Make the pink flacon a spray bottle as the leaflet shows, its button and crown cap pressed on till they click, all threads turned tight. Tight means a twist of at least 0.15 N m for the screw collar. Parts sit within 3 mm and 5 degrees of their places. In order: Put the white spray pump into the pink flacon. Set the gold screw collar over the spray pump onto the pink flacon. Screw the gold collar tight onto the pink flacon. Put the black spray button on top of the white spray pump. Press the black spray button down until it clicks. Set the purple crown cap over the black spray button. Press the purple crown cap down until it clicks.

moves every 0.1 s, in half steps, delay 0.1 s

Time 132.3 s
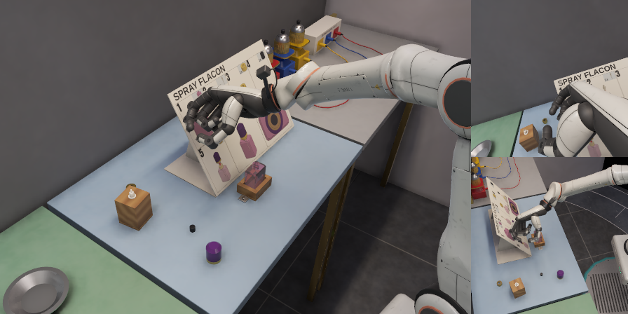C539 R477646446434562458446499584015t524541655i525592657m509562605r486557594l470556584e583567363

R409510466502490501500
R412526469500490503500l501500500
R426552474500492503500
R445574479500492503500
R466588488499492502500
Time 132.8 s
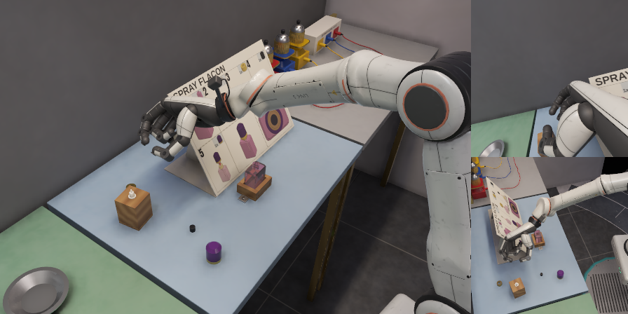C539 R453651437438562452438499578014t524542655i525592657m509562605r486557594l470555584e572571370

R484590495500492500500
R496574499502494501500
R502552501
R504526501500500500500
R503508500500500500500
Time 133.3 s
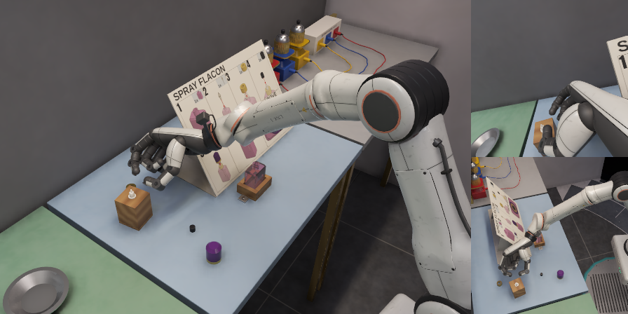C539 R447672435441562448432498574014t524542655i525592657m509562605r486557594l470555584e564579379

hold
hold
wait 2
R487506487
R474512474
R470520471
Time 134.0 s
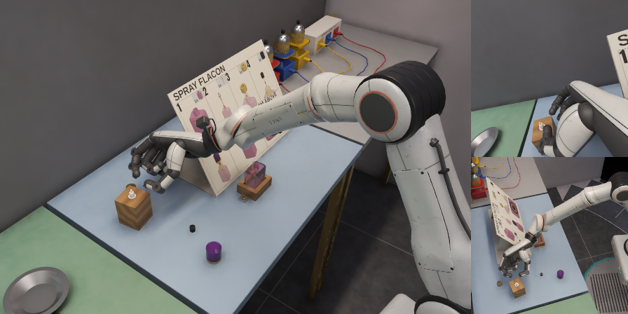C539 R447673434441562448432498574014t524542655i525592657m509562605r486557594l470555584e563580379

R479522478
R490520487
R497514495
R501506498
hold
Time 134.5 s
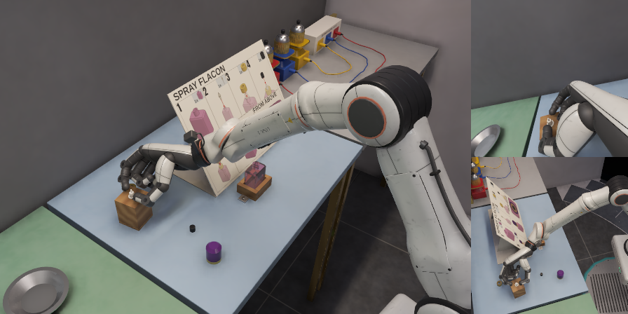C539 R441679430442562448432498574014t524542655i525592657m509562605r486557594l470555584e559582380

Ri500500499
hold
Rt500502500i500497500
Rt499504500i500496500
R500498500i500495500
Rt499503500i500495500
Rt500502500i501495500
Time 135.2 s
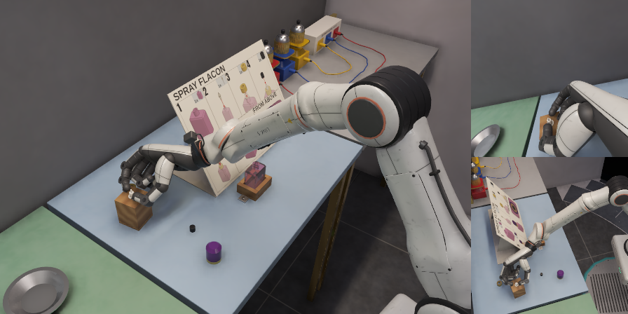C539 R441679430442562448432498574009t525545655i525588657m509562605r486557594l470555584e559582380

R503498500t500502500i501495500
Rt500503500i501495500
Rt499503500i500495500
Rt499504500i500495500
Rt499504500i500495500
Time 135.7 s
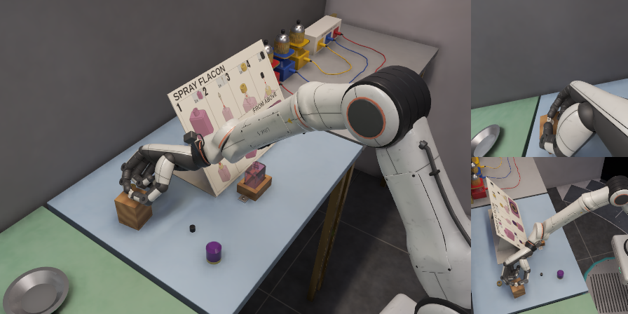C539 R441679430442562448432498574002t525548655i526581657m509562605r486557594l470555584e559582380

Rt500500499i501498498
Rt500503498i501496497m500500497r500500497l500500498
Rt500504497i501495496m500499495r500500496l501500496
Rt500503498i500497498r500500496
Rt500502499m500500495r500500496l501501496
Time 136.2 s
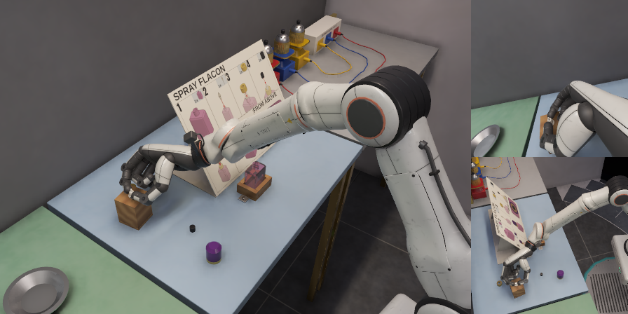C539 R441679430442562448432498574001t525549654i526581657m509562602r486557591l470556582e559582380

Rm500500495r500500496l501501497
Rr500501496l500501497
Rm500501497l500501498
hold
Rr499502498
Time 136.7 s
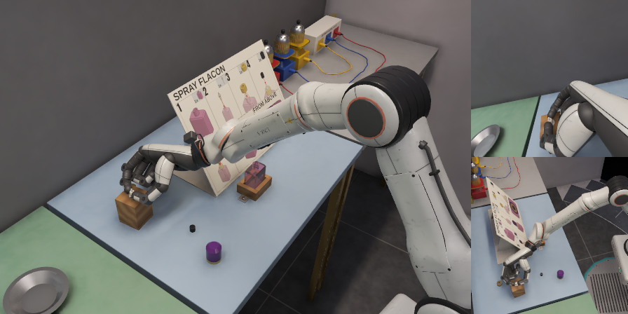C539 R441679430441562448432498574001t525549654i526580656m509562595r486557586l470557577e559582380

hold
hold
R501488498
R501474498
R503458500
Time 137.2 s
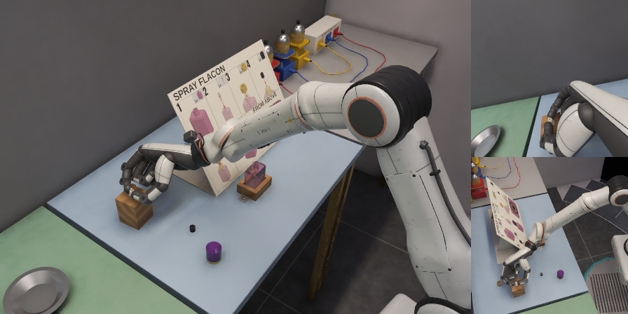C539 R441678430441562448432498574001t525549654i526580656m509563595r486559585l469558577e559582379

R503448500500498500500
R503446500
R503452500t500503499i500497499
R503472500t500504499m500500498r500501498l500500499
Ri501496499m500500497r500501497l500501497
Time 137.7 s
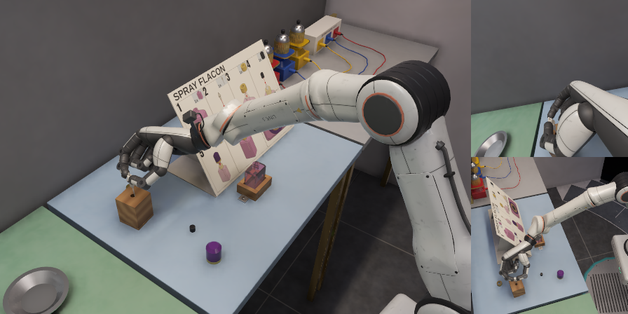C539 R441665429442562447432498573001t525549654i526580656m509563595r486559585l469558577e563578375

R501500498t501505498i501495498m500501496r500501497
Rt500502499i500497499r500501497
R503494500i500498499m500500501r500501500l501500500
R503476500r500500502l501499501
R503454500m500499503l501499502
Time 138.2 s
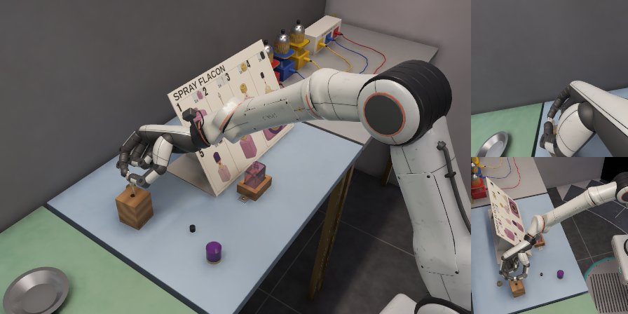C539 R441665429442562447432499573001t525549654i526579657m509563592r486560581l469558574e563577375

R506432499500502500500r500499502
R512422502500506500500
R535424510500508500500t501503499i501497498
R562438521500510500500i501496498m500501499r500501498l500501499
R583466533500510500500t501504499m500501497r500501497l500501498
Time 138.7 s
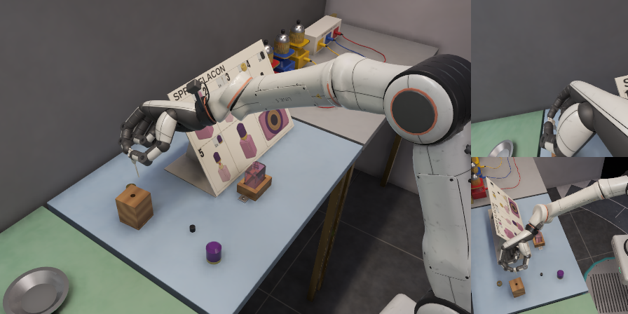C539 R446647431439562450436498577000t525550654i526579656m509563594r486559584l469557576e570572369

R594496536500510500500t500505498r500501497
R598516537500510500500i500495498m500500497r499501497l500501498
R598518537500510500500
R600520539500510500500t501506498i501494497
R598520537500510500500m500501499
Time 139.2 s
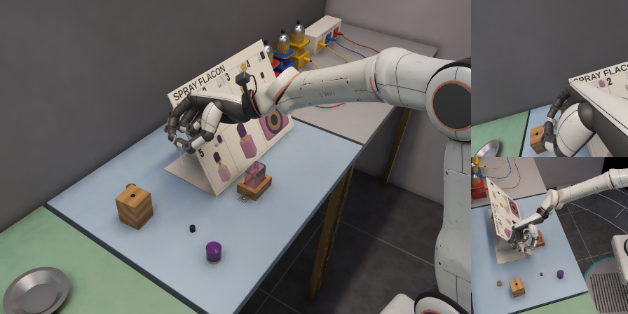C539 R471647442434561457445498583000t525550654i526579656m509563590r485561580l468559573e581567363

R598520537498512499500
R598520537500512497500
R598522537501510498500
R598522537500510500500
R595520538498510499500
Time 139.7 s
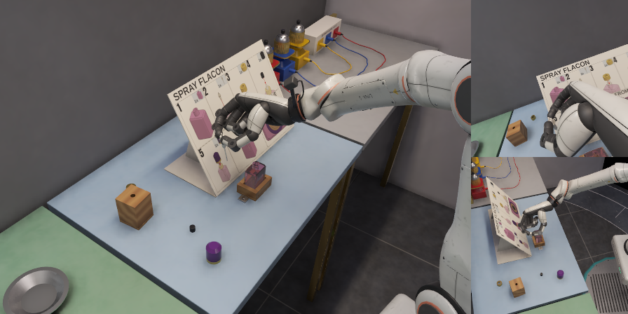C539 R497652452429562465454498589000t525550654i526579656m509564589r485561580l468559573e588566362

R592520535500510497500
R574516529501508498500
R552512518500506500500
R527506508
Rt501505498i501495498l501500499
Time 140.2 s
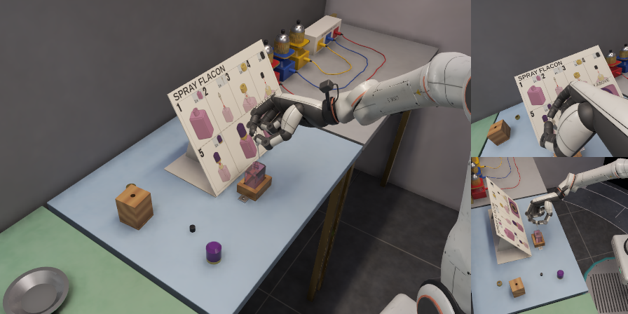C539 R516657460427562471461498592000t525550654i526579656m509564589r485561580l468559573e592566364

Rt500503499i500497499l501500500
Rt500502499m500499503r500499502l501499502
Rm500499504r500499503l501499503
Rm500499504r500499503l501499503
R501500498498500503500m500499503
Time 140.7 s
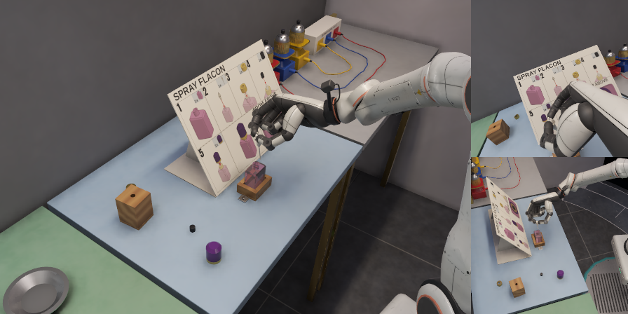C539 R516657460427562471461498592000t525550654i526579657m509563592r485560582l469558575e592566364

R503504500497500510500
R502506501493500518500
R502510501493500522500t501503499r500500501
R502514501493500518500t501504499i501496498
R503524500497500510500m500501498r500500499l501500499
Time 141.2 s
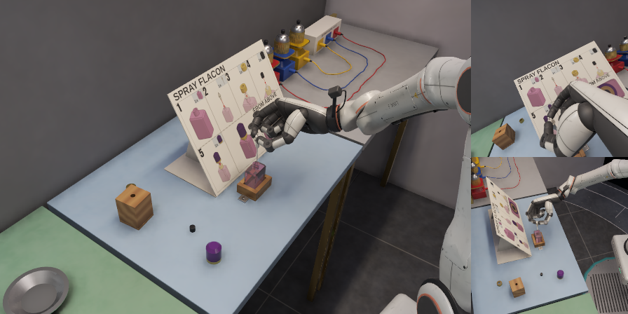C539 R516658461420551468461498592000t525550654i526579657m509562594r486560584l469558576e592568369

R501532498498500506500t501505499i501495498m500501497r500501497l501501498
R500540497t501504499i501496498
R500546497t501505498i501495497m500501498r500501497l500501498
R501548498m500501498
R501544498t501506497i501494497
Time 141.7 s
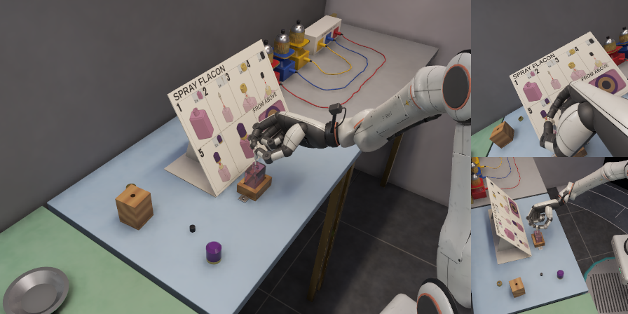C539 R516668461418547467461497592000t525550655i526579657m509564591r486561581l469559573e592571378

R501534498
R501526498
R501520498t500505498i500495498r500501499l500500499
R500514500t500503499i500497499l501500500
Rt500502499m500499502r500499502l501499501
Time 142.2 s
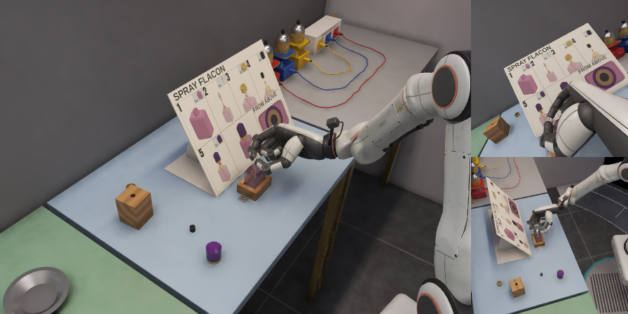C539 R516677461418547467461497592000t525550654i526579657m509564590r486561580l468559572e591575384

Rm500499503l501499503
Rt500504499
Ri501496498m500500501l501500501
R500500497t500502499i500498499l500500499
Rt500499500i500499500m500500499r500500499
R500498497i500501500
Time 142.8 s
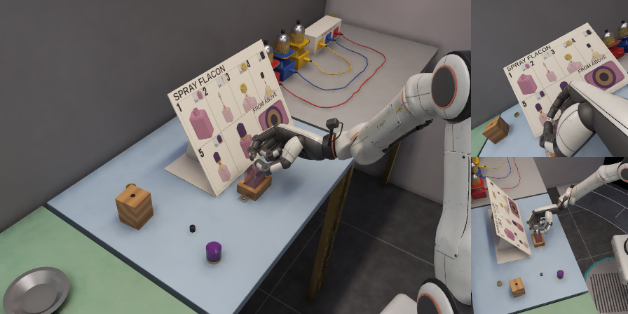C539 R516677461418547467461497592000t526550654i526579657m509563592r486560582l469558574e591575384

Rt500498500i500502500
R501488498t500498500i500503500
R501468498t500497500i499503500
R499446492504498495500t499492500i498510500m500499505r500498503l501498503
R492432478510492490500t498487500i498515499m499500508r500498506l501498505
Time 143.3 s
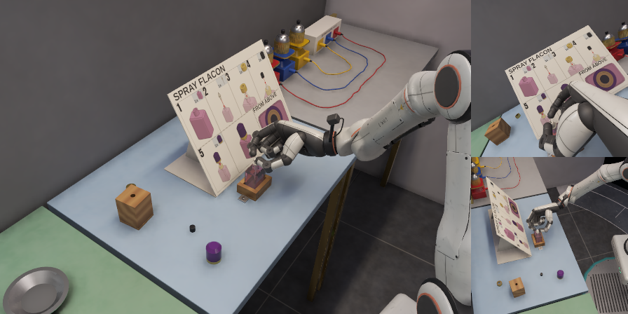C539 R516673461418548467461497592005t526546654i525582657m510563591r486560581l469558574e591574382

R477428458514488486500t498490500i498513499m499499510r500499505l501499504
R456436437519484479500t499495500m500500508r500499503l501500502
R436448426522482476500m500499506r500500503l501500502
R421462426522480476500l500500502
R410472436522480476500r500500503l500500502
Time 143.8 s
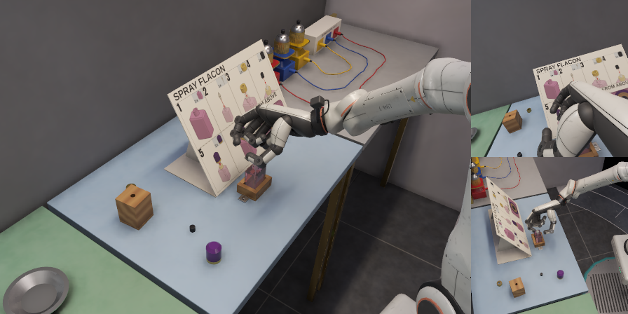C539 R505657446433566467449491586023t524535654i524597656m509562604r486558588l470556579e591565361

R402480443522480476500r500500503l500500502
R401490451520482478500r500500503l501500502
R394498459520482478500r500500503l501500502
R390506468523482477500l501500502
R388514480523482477500l500500502
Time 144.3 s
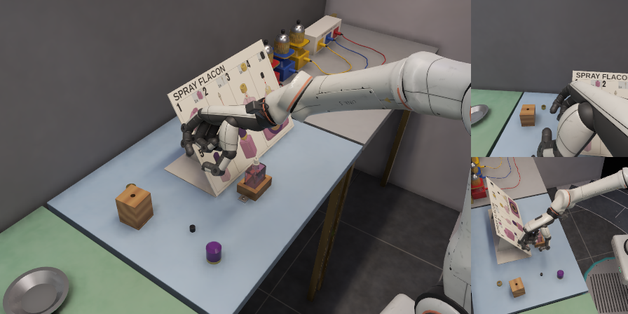C539 R479655433456585472432489573023t524535654i524597656m509561605r486558593l470556582e587564353

R391524495523482477500r500500501
R393534509523482477500
R402542524522482479500
R409550537522482479500
R422558550523484477500
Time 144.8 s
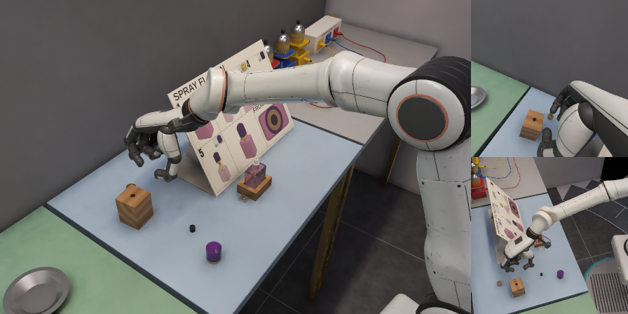C539 R451664436481597485419493558023t524535654i524597656m509561605r486557594l469556584e569570364

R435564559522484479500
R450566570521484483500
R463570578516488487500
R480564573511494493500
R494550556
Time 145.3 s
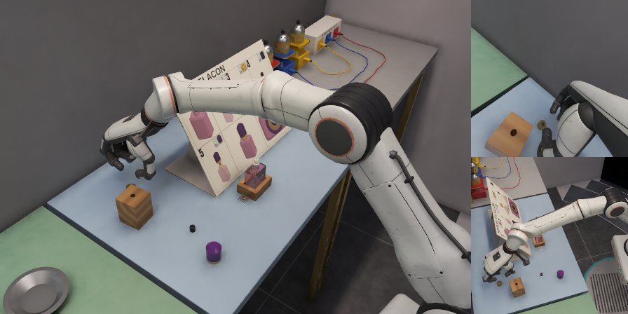C539 R437681454500600499411500545023t524535654i524597656m509561605r486558594l469556584e547589378

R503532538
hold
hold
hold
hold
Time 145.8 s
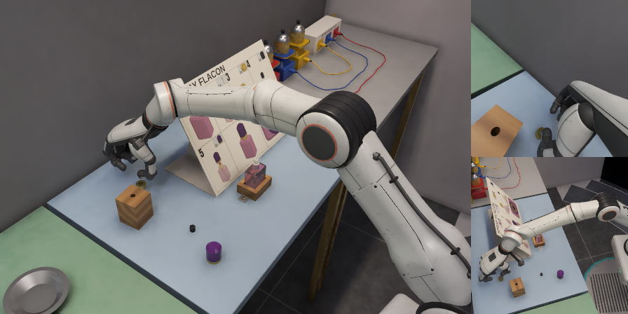C539 R436687460500600501411499545023t524535654i524597656m509561605r486558594l469556584e544595384

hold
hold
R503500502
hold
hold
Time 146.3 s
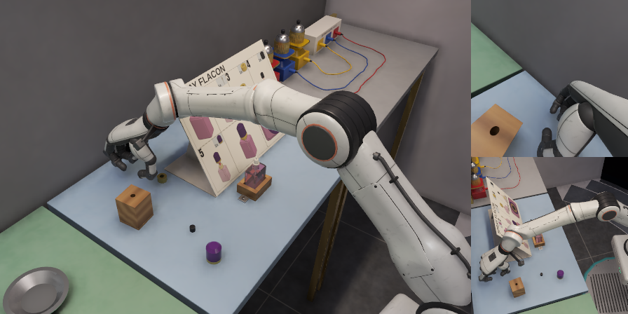C539 R436687460500600501411499545023t524535654i524597656m509561605r486558594l469556584e544595384

hold
R503480500
R503460500
R503440500
R503432500
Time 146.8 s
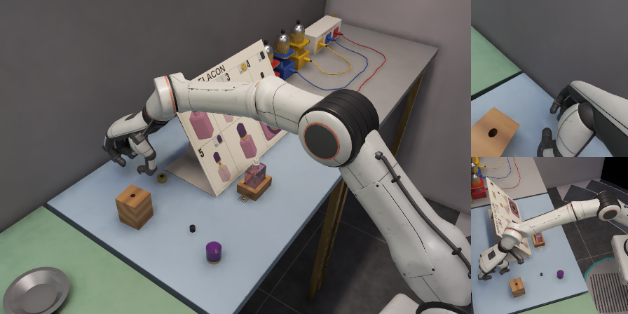C539 R437682460499600501411499545023t524535654i524597656m509561605r486558594l469556584e545594383

R503420500
R503410500
R503422500
R503446500
R501472498
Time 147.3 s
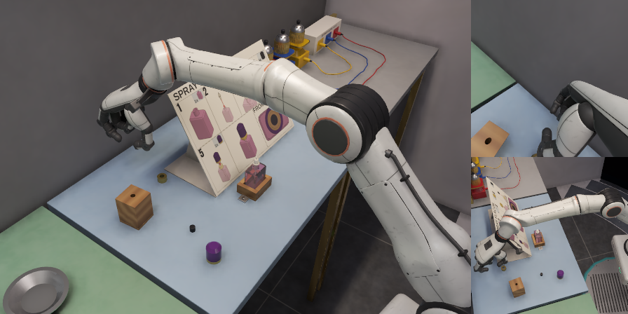C539 R437662460499600501411499545023t524535654i524597656m509561605r486558594l469556584e547591381

hold
hold
hold
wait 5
R505510497498506496500
R508524493499514492500
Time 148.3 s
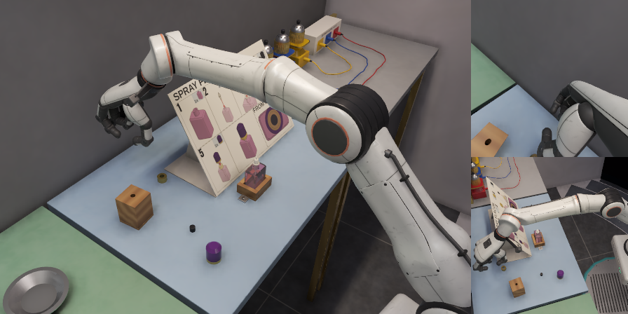C539 R437660460500600501411499545023t524535654i524597656m509561605r486558594l469556584e547591381

R508540496500522487500
R509548502501528486500
R515554507504532485500
R521550512507532488500
R526544513509530489500
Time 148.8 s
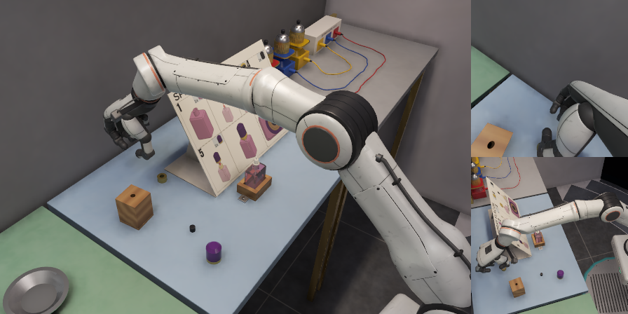C539 R439671461510599499423508563023t524535654i524597656m509561605r486558594l469556584e543594380

R530542517509530489500
R535542517513530490500
R539540516515532491500
R540536514516530492500
R539534516518526494500
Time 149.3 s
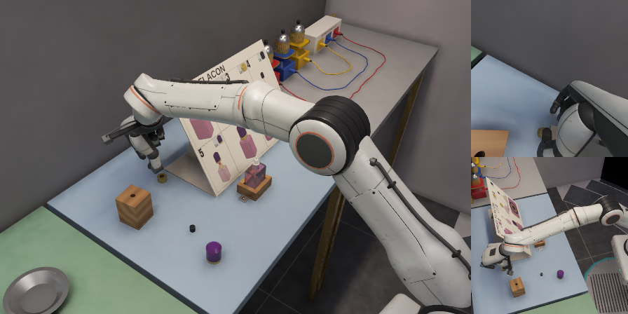C539 R448683465519598503446507584023t524535654i524597656m509561605r486558594l469556584e540595379

R533530513515520494500
R524522509511514496500
R513512503507508498500
hold
R503498500501500498500
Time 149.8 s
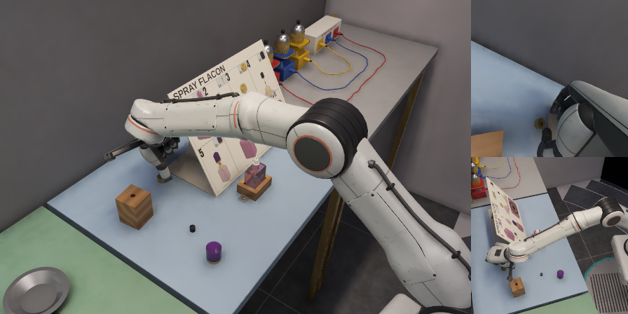C539 R455690468523597510461499592023t524535654i524597656m509561605r486558594l469556584e539595377

hold
R503500500
R504514498
R504530498
R503536500
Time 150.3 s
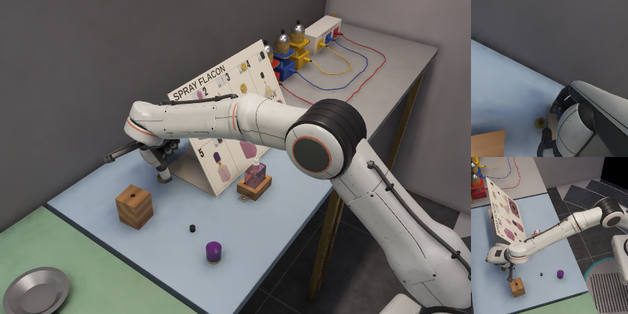C539 R455691468523597511461499592023t524535654i524597656m509561605r486558594l469556584e539596377

R502528501
R503518500
R503512500
hold
hold
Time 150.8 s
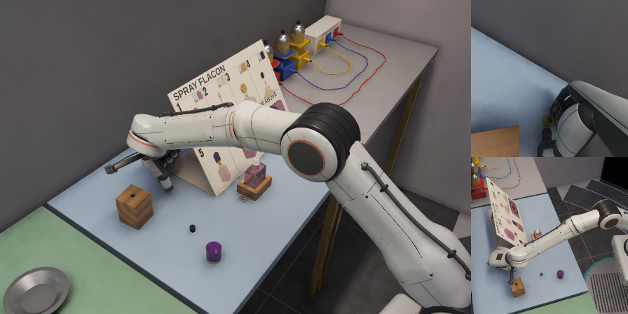C539 R455699468524597511461499592023t524535654i524597656m509561605r486558594l469556584e537598378

R503500500i500501501
hold
Rt500503500i500498501
Rt501506500i501496501
hold
Ri500495500
Ri500495500
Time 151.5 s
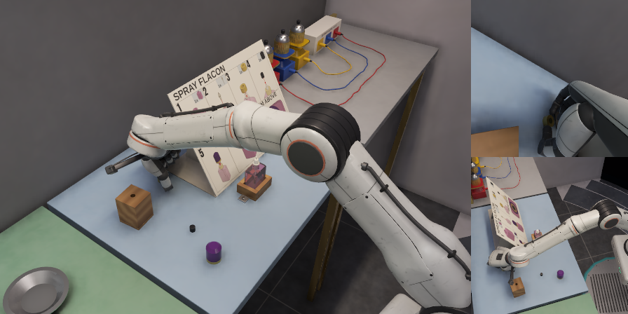C539 R455699469523597511461499592016t524540654i525594656m509561605r486558594l469556584e537598378

Rt500501500i500495500
Rt500502500i501495500
Rt500503500i501495500
Rt500503500i501495500
Rt500500499i500499500
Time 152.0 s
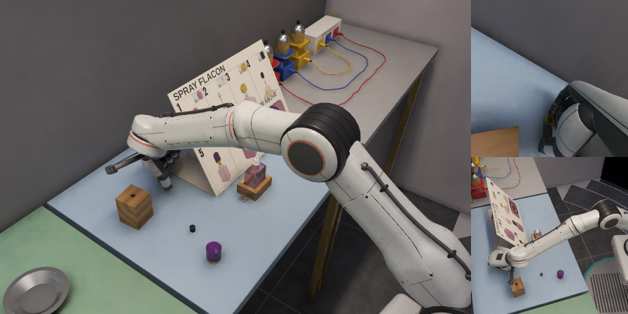C539 R455699469523597511461499592011t525543655i525588656m509561605r486558594l469556584e537598378

Rt500502499i500498499m500501499r500500498l501500499
Rt500505497i500495497m500500495r500500496l501501496
R502498497t501507497i501494497
R502478488500498500500t501508498i501493498m500500495r500500496l501501496
R502460476500496500500t501504499i501496499m500500496r500500496l501501497
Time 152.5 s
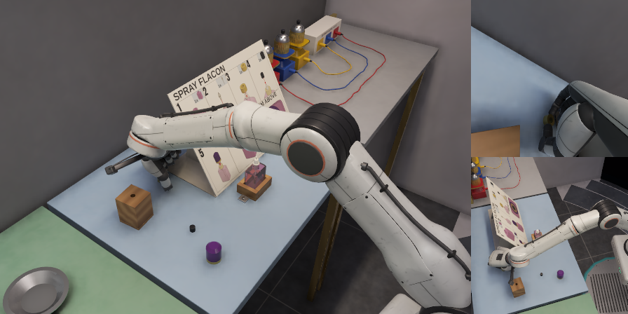C539 R455699468523597511461499592009t525544653i525587655m509561600r486558590l470557581e537598378

R505460445500492497500t500503500m500500496r500500496l500501497
R515476414495490493500t500502500i500497499m500500496r499501496l500500497
R530482404495488491500m500500496r499501496l500501497
R548478411495490491500t500504499i500496499m500500496r500501496l500501497
R562474422495492493500t500505498i501495498m500501496r500501496l500501497
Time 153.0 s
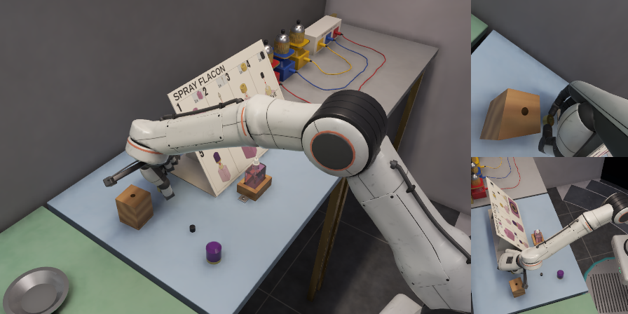C539 R459691450527596511453503588010t525543655i525587656m509562594r486558584l469558576e543587369

R575468432494496495500t500506498r500501497
R586462446494498495500i501494497m500502498r499502498
R592458458t500507497i501493497m500501498l500500499
R596454472498504499500t501507497r499502499
R596454485498506499500t501508497
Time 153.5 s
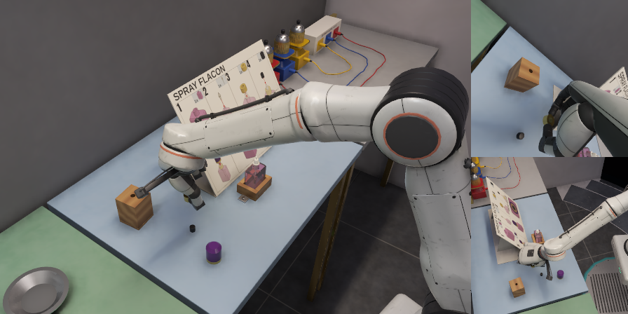C539 R480682434529595510450506586010t524544654i525586656m509564589r486560580l469559573e561572357

R598454499500510500500i501493497r500501499
R599454510500512503500
R598454525502514504500
R594458539503518502500
R585464557503522502500
